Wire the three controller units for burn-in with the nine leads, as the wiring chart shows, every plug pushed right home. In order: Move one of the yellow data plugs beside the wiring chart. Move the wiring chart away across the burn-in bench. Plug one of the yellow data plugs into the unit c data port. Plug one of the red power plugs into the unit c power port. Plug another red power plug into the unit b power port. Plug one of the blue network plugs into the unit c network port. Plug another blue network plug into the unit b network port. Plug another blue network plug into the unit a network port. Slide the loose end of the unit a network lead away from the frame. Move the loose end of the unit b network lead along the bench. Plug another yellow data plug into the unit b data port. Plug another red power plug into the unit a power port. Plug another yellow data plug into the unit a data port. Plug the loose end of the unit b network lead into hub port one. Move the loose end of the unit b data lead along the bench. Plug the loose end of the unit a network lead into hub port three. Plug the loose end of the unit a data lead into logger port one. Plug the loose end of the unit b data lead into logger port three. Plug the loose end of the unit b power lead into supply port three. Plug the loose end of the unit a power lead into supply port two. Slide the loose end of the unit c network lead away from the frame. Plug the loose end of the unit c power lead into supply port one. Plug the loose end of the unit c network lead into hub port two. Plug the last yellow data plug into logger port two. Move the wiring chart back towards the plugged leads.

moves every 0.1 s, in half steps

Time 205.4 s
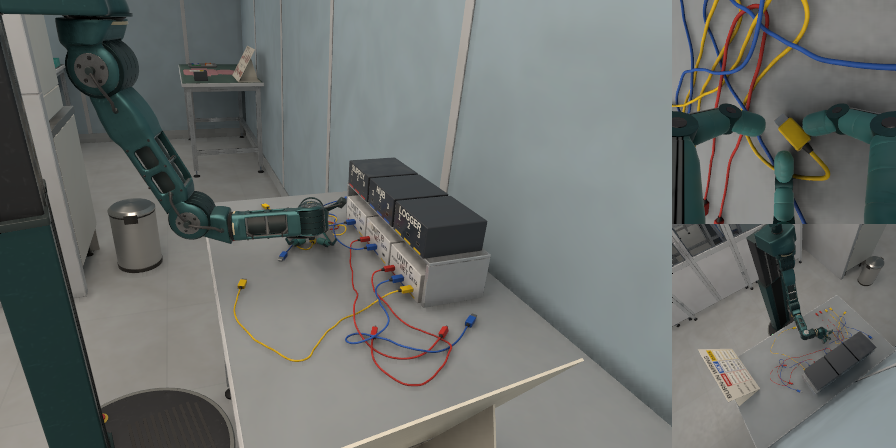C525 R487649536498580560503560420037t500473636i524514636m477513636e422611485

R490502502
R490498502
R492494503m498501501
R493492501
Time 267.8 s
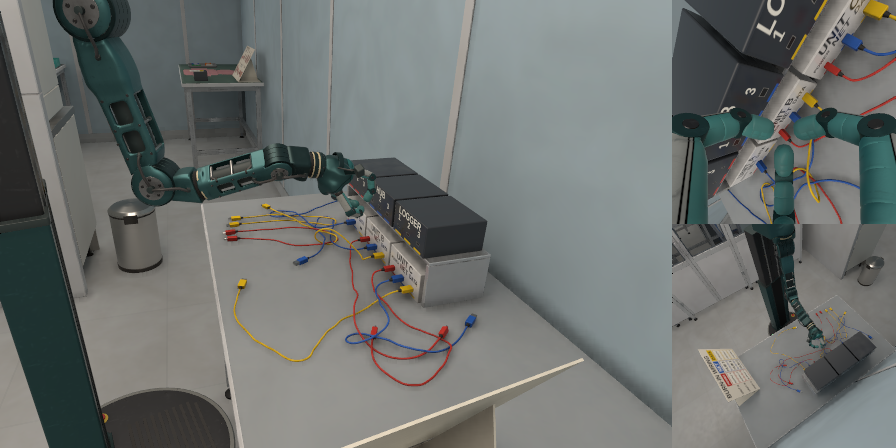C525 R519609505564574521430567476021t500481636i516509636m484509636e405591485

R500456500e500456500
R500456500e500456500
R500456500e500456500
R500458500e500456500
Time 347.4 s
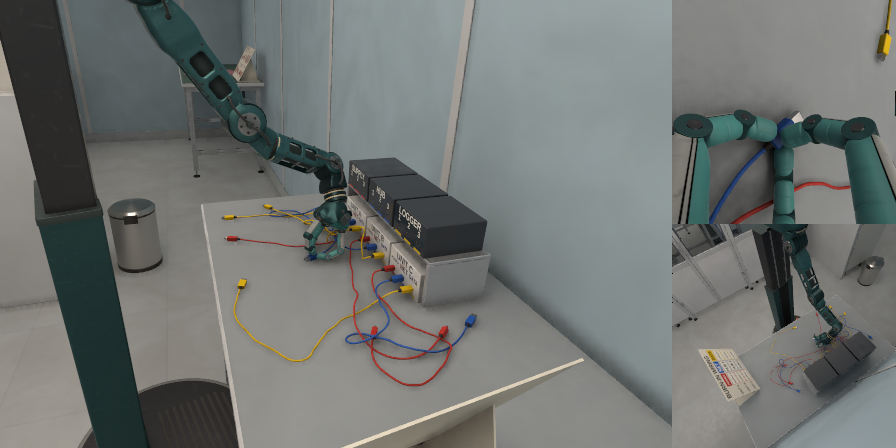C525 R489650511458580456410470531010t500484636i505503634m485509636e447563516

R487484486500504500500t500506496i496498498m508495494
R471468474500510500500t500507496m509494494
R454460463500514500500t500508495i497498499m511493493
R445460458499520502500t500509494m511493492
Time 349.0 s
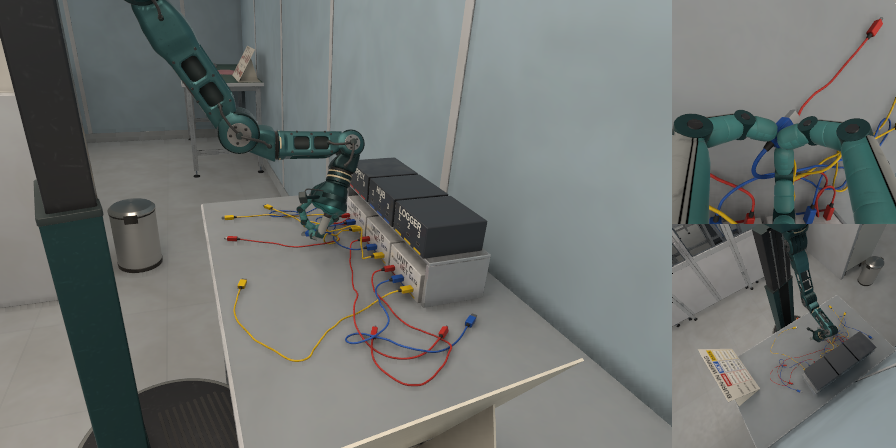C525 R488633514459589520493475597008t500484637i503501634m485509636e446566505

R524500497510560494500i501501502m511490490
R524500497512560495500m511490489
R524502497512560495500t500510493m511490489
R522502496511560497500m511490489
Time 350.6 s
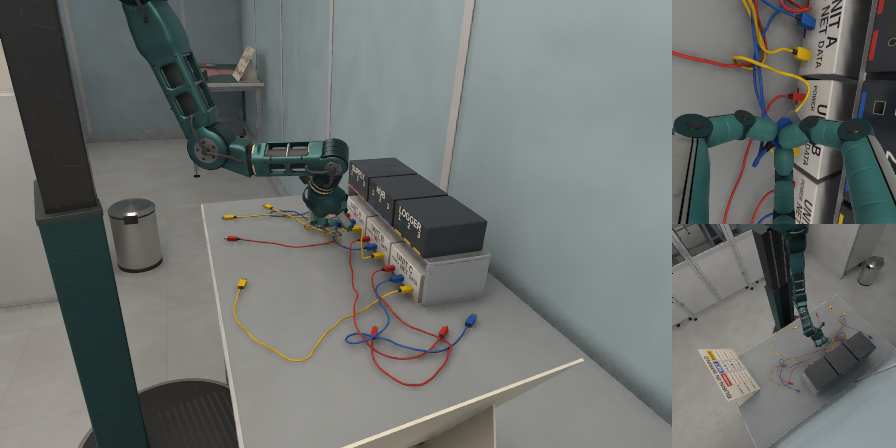C525 R508627519542578547591460485008t500484636i503502634m485509636e434573493

R517472529508560506500m512489489
R515470532507560508500t500511491m513488487
R518466534504560509500t500510493m512489489
R520464535504556509500m512489489
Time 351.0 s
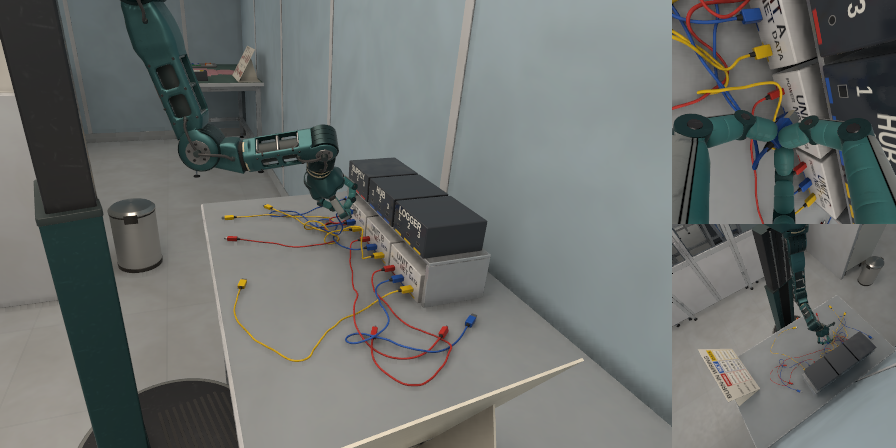C525 R512620525555579529577466446008t500484636i503502635m485509636e428574496

R531474532503538506500m511489489
R539486525504520502500i500501501m512489488
R529496513m512489488
Rm512489489
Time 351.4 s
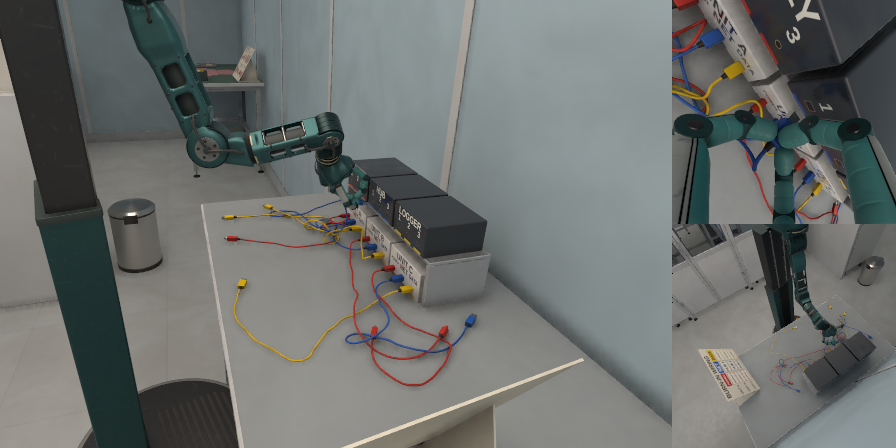C525 R518617530557580520567469432008t500484636i503502635m485509636e432573498

Rm511489489
R498498499m511489489
Rm511489489
Rm511489489
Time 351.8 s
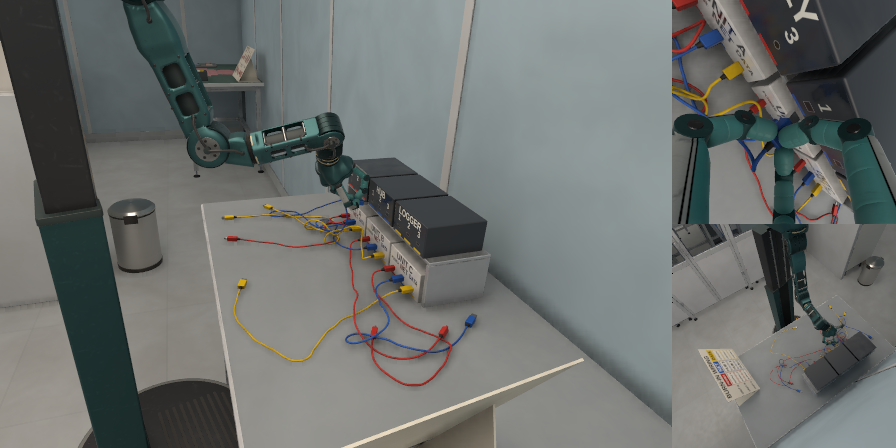C525 R518617530557579520567469432008t500484636i504502635m485509636e432573498

R504500500501500494500i500501501m511489489
R508500502506502483500i500501501m511489489
R510500503509502478500i500501501m511489489
R510498503509502478500i500501501m511489489
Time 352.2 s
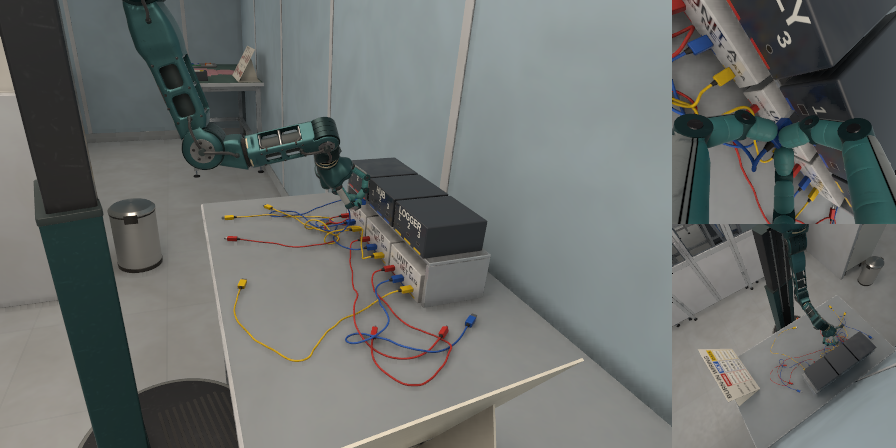C525 R520617531564573523563466430008t500484636i504502635m485509636e428574498

R510498503506502485500i500501501m511489489
R507500504504502493500i500501501m511489489
R509500505i500501501m511489489
R508500502i500501501m511489489
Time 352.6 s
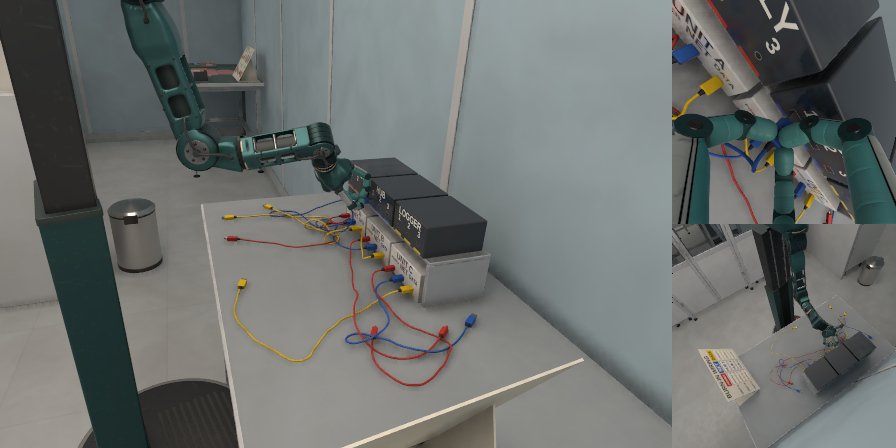C525 R522616531570568524560464429009t500484636i504502635m485509636e426575497

R506500501i500501501m511489489
Rt500511492i499500501m513488488
Rt499512491i497500500m514487487
Rt499513490i496499498m515486485
Ri496499499m515487486
R506500501t499518484i488494491m522483476
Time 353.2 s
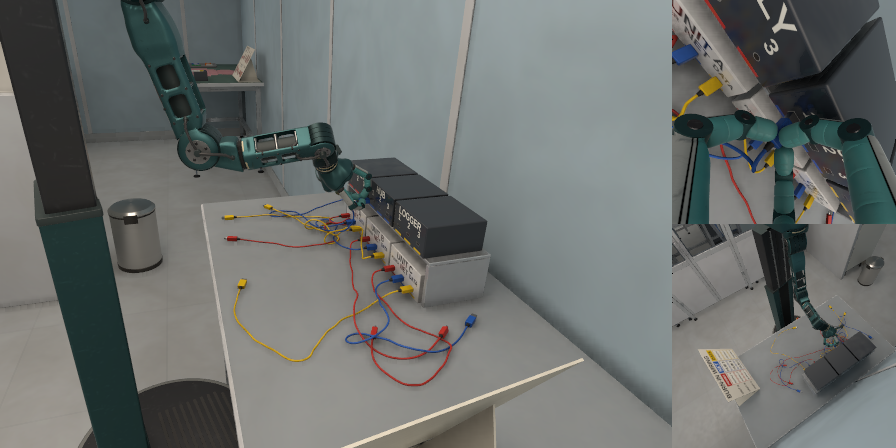C525 R522616531570568524560464429009t500484636i504502635m485509636e427574497

R512498504t499524478i481490482m528480466
R515498506t499524477i480489481m528480465
R518498505t499525476i487493490m528480464
R521498504t500523479i492496491m528481469
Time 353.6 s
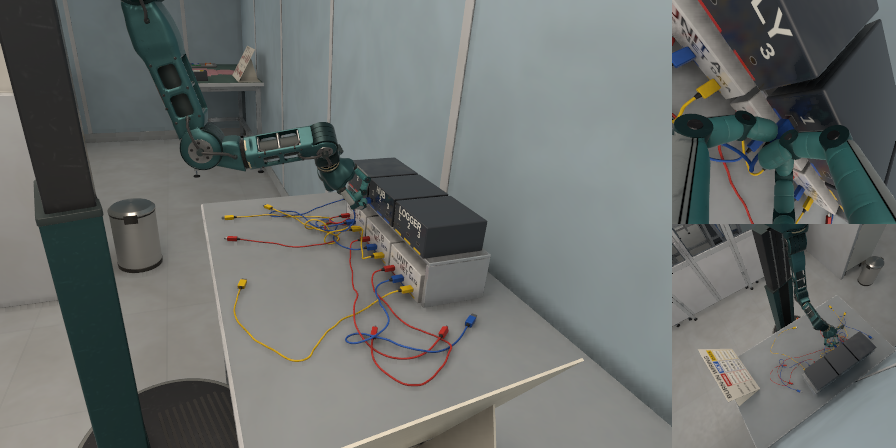C525 R523616532569568524560464429016t500485636i487492619m484509636e429574498

R524496506i498499498m528481469
R529496506i498499498m528481470
R530496507i501500502m528481469
R526498507m528481469
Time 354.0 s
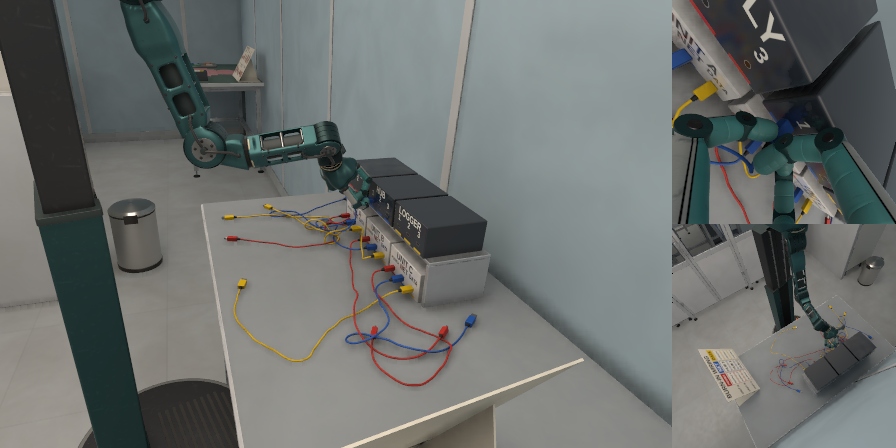C525 R525616532569569524560464429017t500485636i485491617m484509636e431573498

R524496506m529483470
hold
Ri499500499
hold
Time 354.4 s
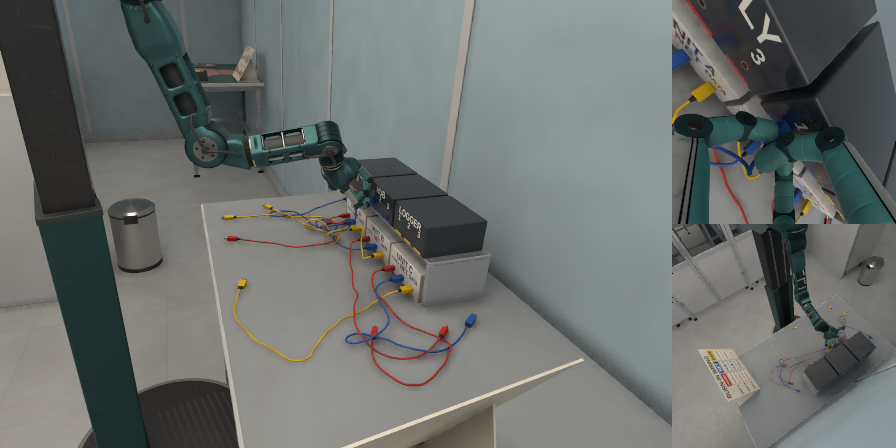C525 R525616533569569524560464429017t500485636i485491618m484509636e432573498

R518498505t500520483i502501502m526485476
R514500503t500517486i506503506m523487481
R511500501t500514490i509505509m519489486
R508500502t500510492i511506509m514492490
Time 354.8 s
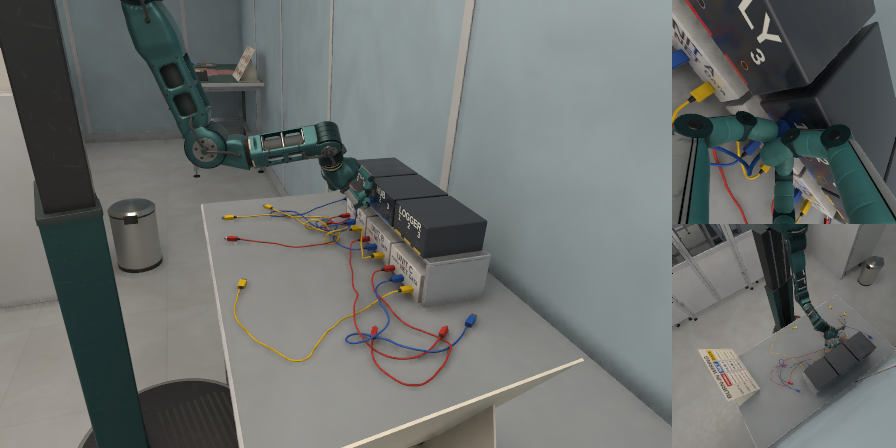C525 R525616532569568524560464429013t500485637i491495624m485509636e431573498

R504502500t500506495i511506509m510494494
R501502498t500504497i510506507m507496496
R495502497t500503497m505497497
R488504496t500503498i506504505m504498498
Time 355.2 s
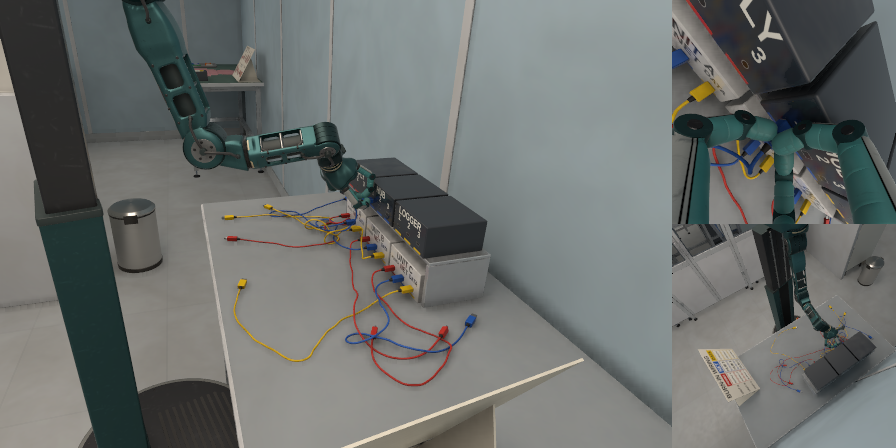C525 R525616532570567524560464429006t500484637i499499630m485509636e430574498

R485502494t500502499i502501501m502499499
R480502494t500501500i497498498m501500500
R479498493t500499500i497498497m499500500
R479496493t500498500m498501500
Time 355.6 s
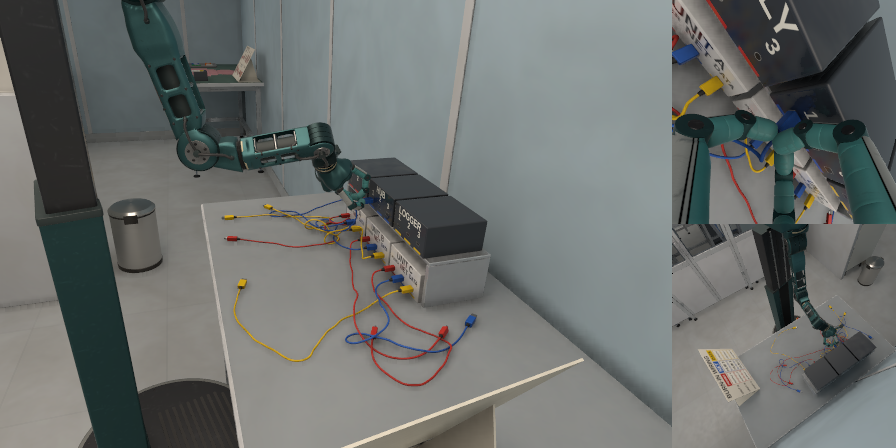C525 R521616531570568524560464429007t500484637i498499629m485509637e426575497

R481492493t500494500i509505502m495503500
R483488494t500494500i517510505m494504500
R487490495t500497500i517510506m496502500
R494494499i513507505m499500500
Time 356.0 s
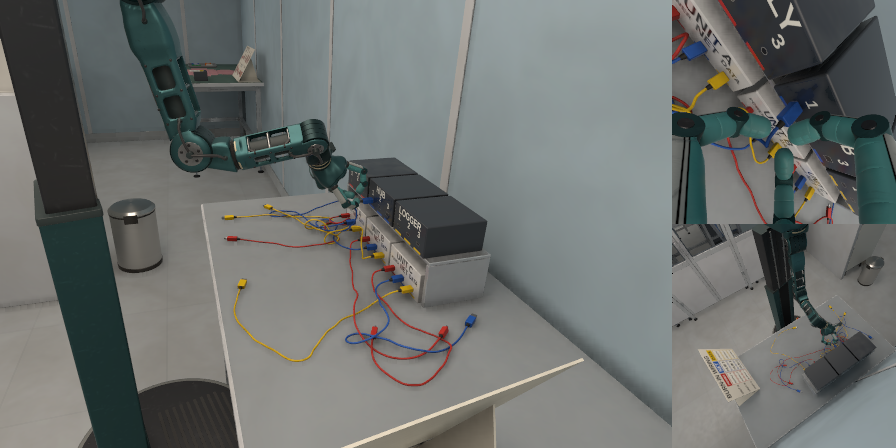C525 R518614530570568524560464429024t500478637i513508634m479512637e423575497

Rm502499500
hold
Ri502501501
R480490503499498506500t500499500i502501501m499500500
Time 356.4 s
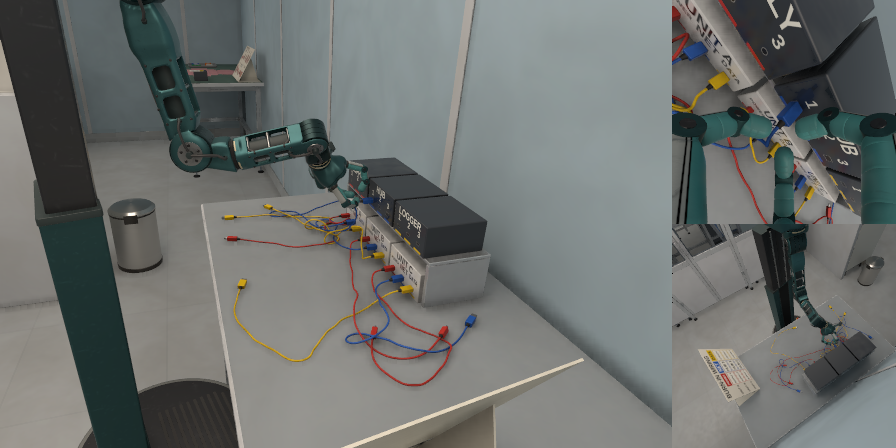C525 R517614530569568524560464429025t500479637i518510636m481511636e423575497

R442470508498498512500
R416456524499496524500m499500500
R412452544498496535500
R419456562499494542500
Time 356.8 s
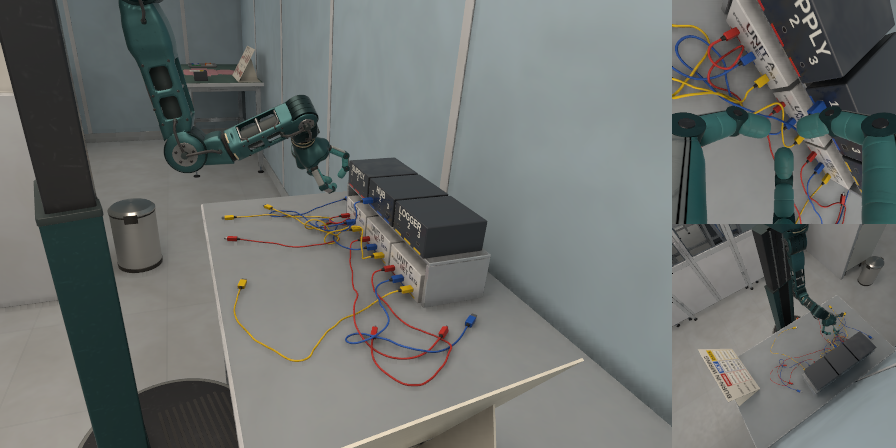C525 R500605536555580525568475431028t500478637i519511637m480511637e419576497

R426462574500494547500
R431472581506492550500
R437478587509492552500
R441484589515492550500
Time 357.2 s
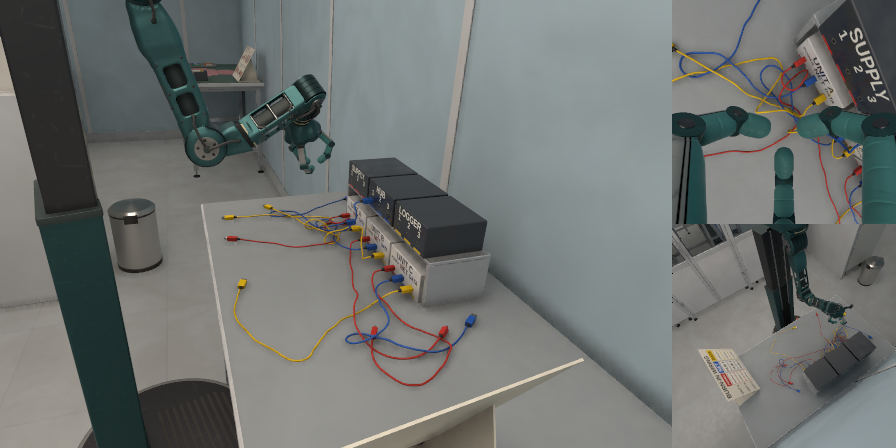C525 R486600553523593530575503434028t500478637i519511637m480511637e427574502

R445484589522490545500
R460486569523492534500
R481490537513496518500
hold
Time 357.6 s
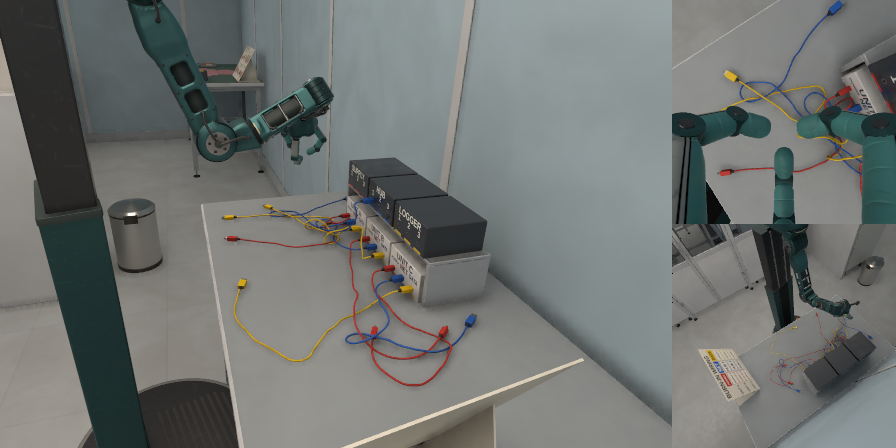C525 R478598565503592540575524438028t500478637i519511637m480511637e432572506

R500500500
hold
hold
hold
R500508500e500508500
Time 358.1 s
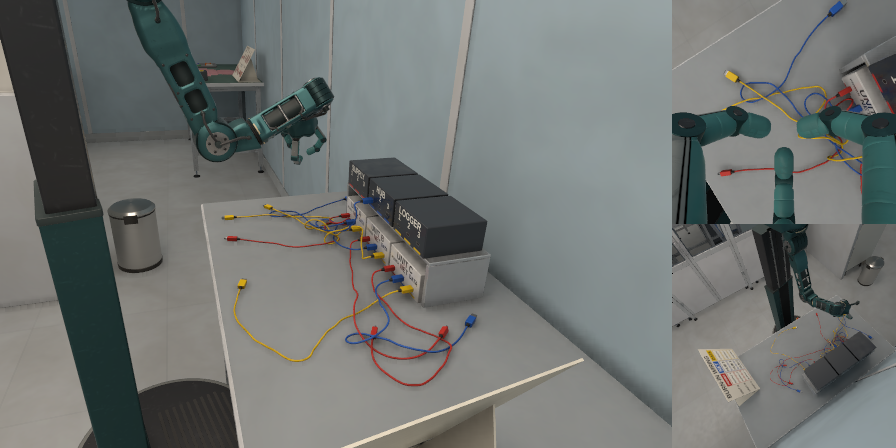C525 R478598565503591541575525439028t500478637i519511637m480511637e432572506

R500524500e500524500
R500540500e500538500
R500550500e498544499
R500552500e498544499
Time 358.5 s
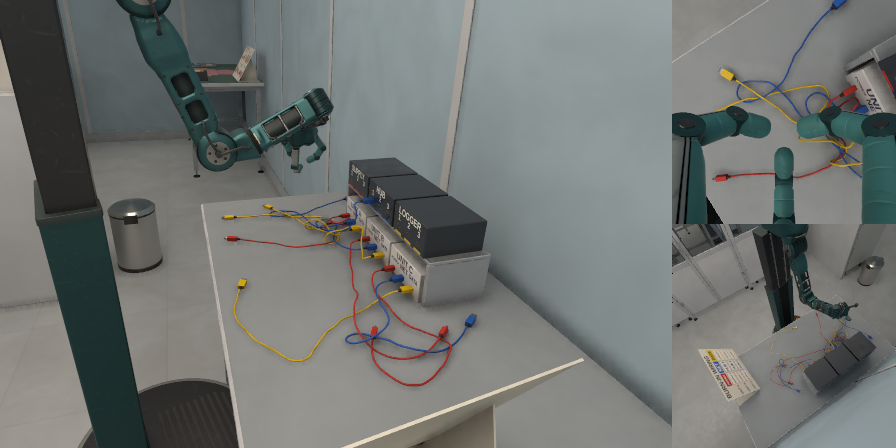C525 R478605565503591541575525439028t500478637i519511637m480511637e432579506

R500550500e498544499
R500544500e500544500
R500542500e500544500
R500540500e502542501
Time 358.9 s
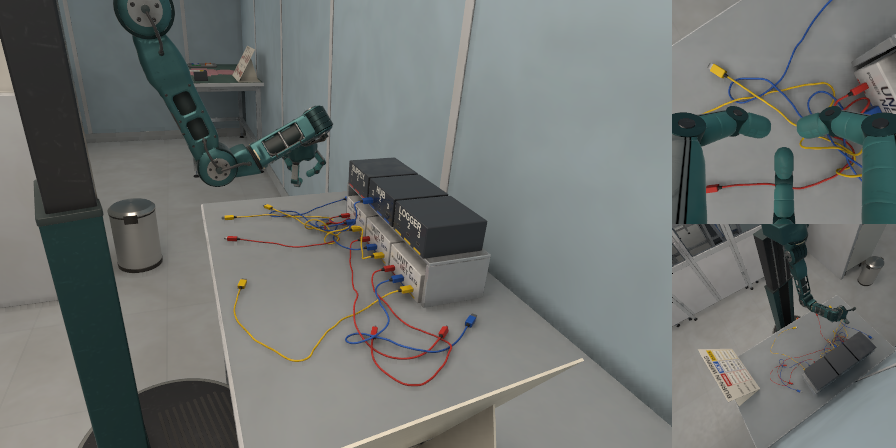C525 R478615565503591541575525439028t500478637i519511637m480511637e432588506

R500534500e502542501
R500522500e505534503
hold
hold
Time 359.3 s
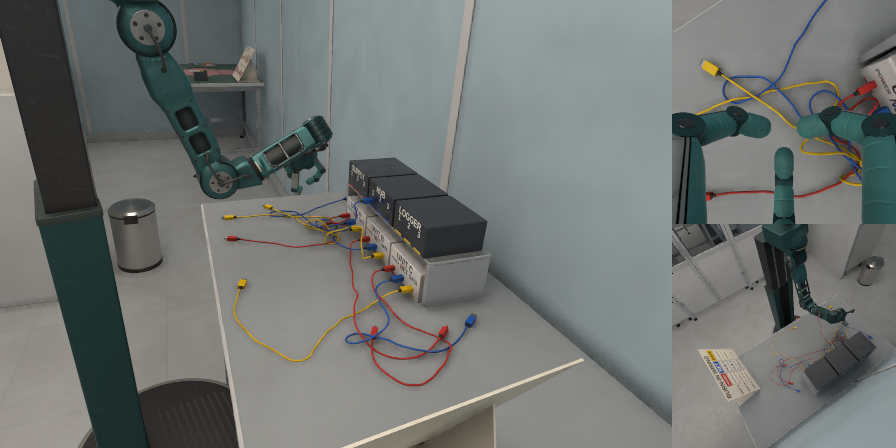C525 R478620565503591541575525439028t500478637i519511637m480511637e432595506

hold
hold
hold
R465516529503494524500
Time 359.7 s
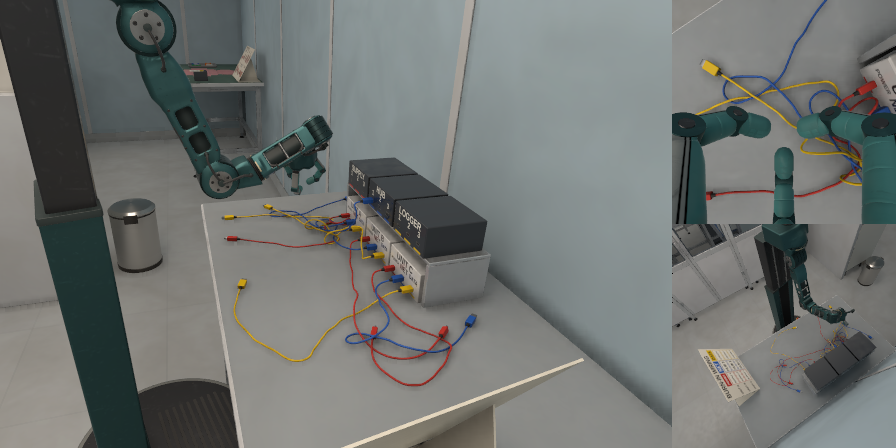C525 R477620565502591541575526439028t500478637i519511637m480511637e432595506

R432536557505488547500
R420558571503484555500
R427574572501486550500
R435580574501490541500
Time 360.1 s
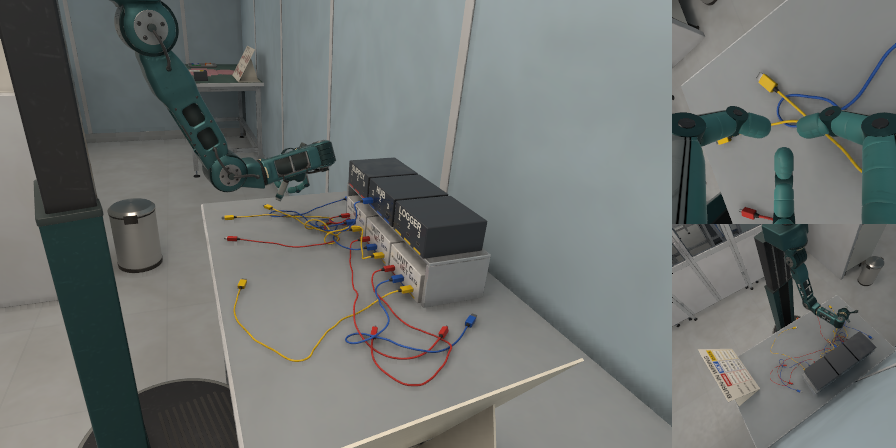C525 R460633580464584540566553447028t500478637i519511637m480511637e435592512

R442578574501492532500
R463552551500494518500
R485522521
hold
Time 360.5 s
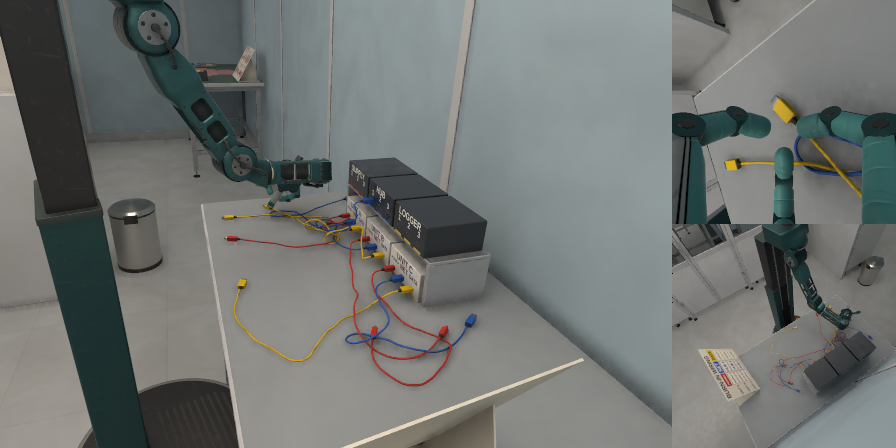C525 R454642588454580538561560449028t500478637i519511637m480511637e440589519

hold
hold
hold
hold
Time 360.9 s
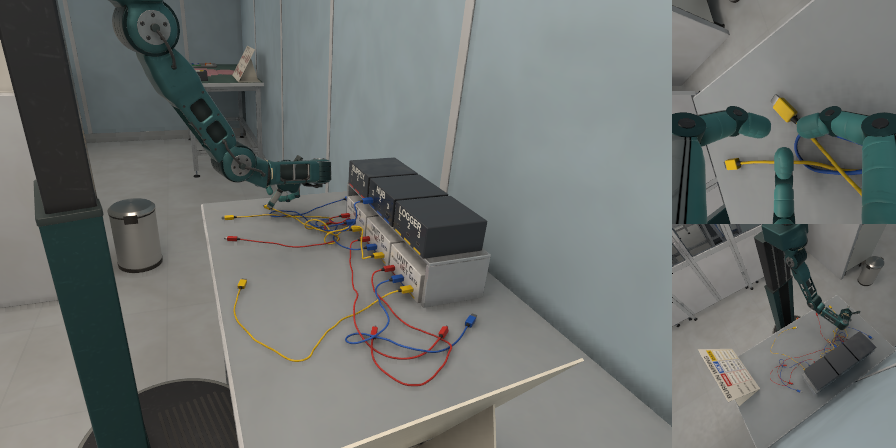C525 R454642588454580539561560449028t500478637i519511637m480511637e439589519

R502500501
hold
hold
hold
R488508510502506501500
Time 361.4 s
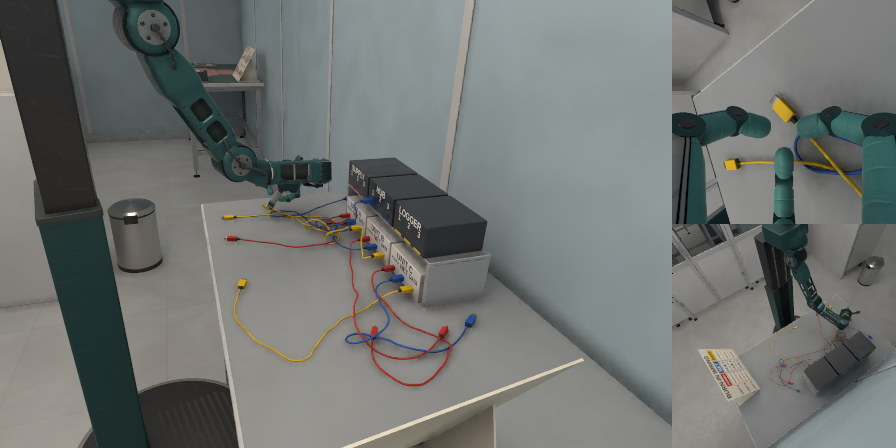C525 R454642588454580539561560449028t500478637i519511637m480511637e440589519

R476516519502510501500
R473520522500510500500
R479520519500508500500
R487520511
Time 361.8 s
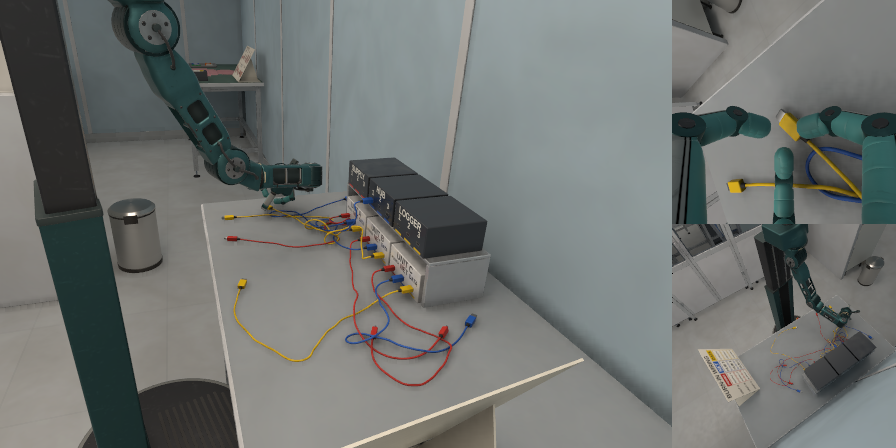C525 R449646592456580542557561445028t500478637i519511637m480511637e436591519

R495520506
R499518502
R502516501
hold
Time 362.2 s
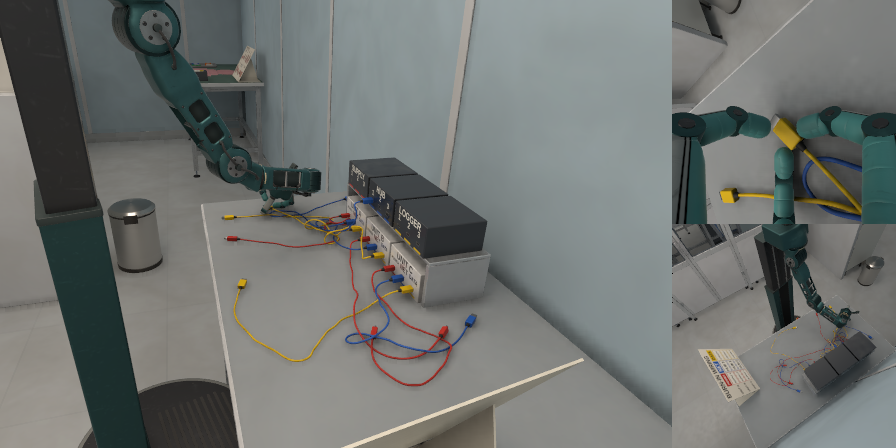C525 R449649593456579542557561445028t500478637i519511637m480511636e436590520

hold
hold
Rt500503500i497498500m502499500
Rt500506500i495497500m504498500
hold
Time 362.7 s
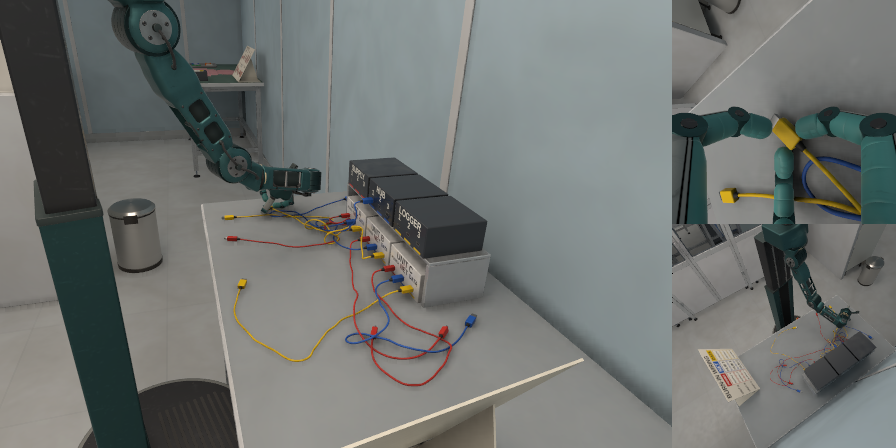C525 R449649593457580542557561445024t500480637i517510637m481511637e436590520

R500502500t500505500i495497500m504497500
Rt500504500i498499500m504497500
Rt500504500i500500499m500500499
Rt500504500i500500499m500500499
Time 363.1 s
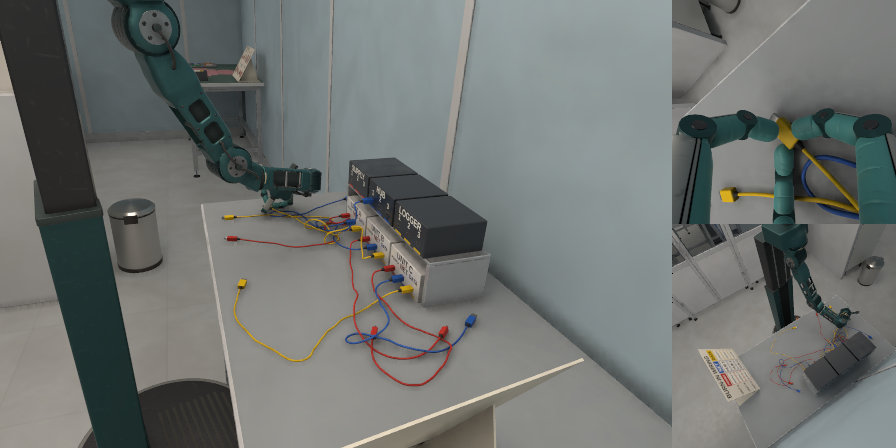C525 R449650593456580542557561445017t500486637i515509638m483510637e436590520

Rt500505500
Rt500505500
Rt500505500
Rt500505499
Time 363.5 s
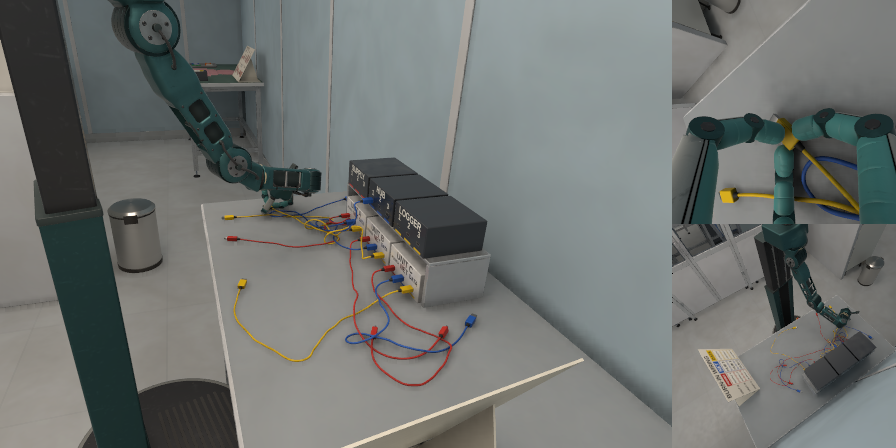C525 R449650593457580542557561445013t500492637i515509637m483510636e436590520

Rt500501498i496498497m503498498
Rt500504496i491495494m508495495
Rt500506493i486492490m513492491
Rt500507494i485491489m515492490
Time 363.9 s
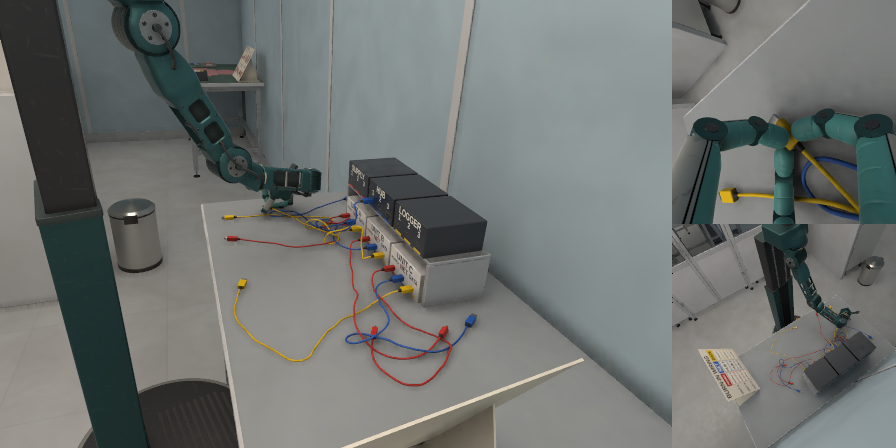C525 R449650593456580542557561445010t500497633i514508636m483510636e436590520

hold
Rt500501500
hold
hold
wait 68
